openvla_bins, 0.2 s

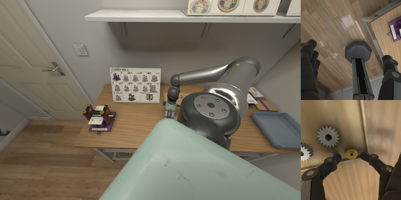R 146 111 797, 0 69 73, -18 72 -67, 37, tips 0 -28 145, 23 101 131, 0 26 146, -23 102 130. L -550 156 302, 0 67 74, 59 -60 54, 126, tips 0 76 145, 23 -74 147, 0 -74 147, -23 -74 147. Base. Head -54 48. Camera 702, 0 -67 -75

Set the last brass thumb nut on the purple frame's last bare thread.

129 132 133 128 128 128 74 128 128 128 128 128 128 128 128 128 128 128 128 128 128 128 128 128 128 255 128 128 128 128 128 128 128 128 128 128 128 128 128 128 128 128 128
